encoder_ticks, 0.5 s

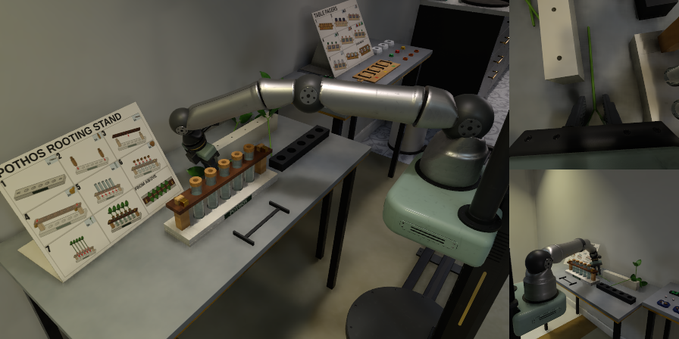R joints -22 81 17 33 -38 84 -48, 682 230 806, -4 -41 -91, -100 10 0, 29. Torso joints 538. Camera -62 992 1523, 49 -66 -57, -80 -60 0
1802,2970,2243,2420,1619,3000,1503,29,538

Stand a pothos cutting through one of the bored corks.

1805,2969,2242,2432,1618,2988,1506,0,538
